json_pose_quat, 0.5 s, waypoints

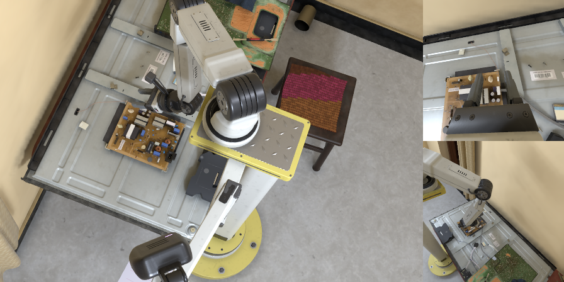R 385 -137 124, 81 -1 -58, -2 -100 -3, 38. Camera 136 647 1963, 0 -37 -93, -93 -34 14
{"arm": {"position": [0.385, -0.137, 0.124], "rotation": [0.006, -0.889, 0.017, -0.458], "gripper": 0.038}}

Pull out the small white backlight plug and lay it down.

{"arm": {"position": [0.386, -0.140, 0.110], "rotation": [-0.011, -0.887, 0.023, -0.462]}}
